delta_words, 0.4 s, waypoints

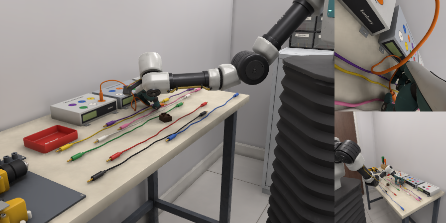R -54 387 1148, 38 88 28, -61 0 79, 12, tips 17 28 107, 17 67 108, 6 44 74, -10 40 66, -22 39 59. Base. Camera 390, 0 33 94, 100 1 0

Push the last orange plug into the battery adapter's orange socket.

R up 5 close 1t500500500i500499500m500500500r500500500l500500501 B500500500
